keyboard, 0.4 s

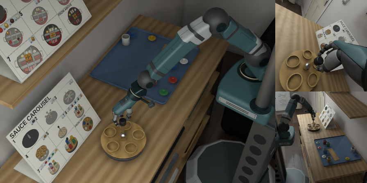R -63 1303 1054, 0 100 0, -95 0 -32, 19, tips 6 23 125, 24 70 125, 7 44 70. Base. Camera 1473, 0 73 69, 100 0 0

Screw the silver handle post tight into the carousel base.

> x19 thumb 7 16 -1 index -3 -16 -3
